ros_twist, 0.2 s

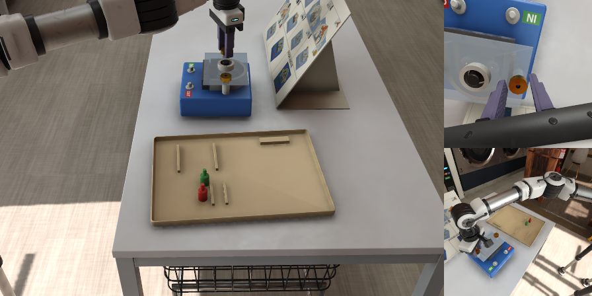R 800 367 112, 0 -1 -100, -17 99 -1, 35. Base. Camera 534 -769 750, 17 75 -64, 98 -22 0

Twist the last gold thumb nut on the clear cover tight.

twist: {linear: {x: 0.000, y: -0.001, z: -0.004}, angular: {x: 0.04, y: 0.02, z: 2.08}}
gripper: {position: 0.035}
cmd_vel: {linear: {x: 0.000, y: 0.000}, angular: {z: 0.00}}
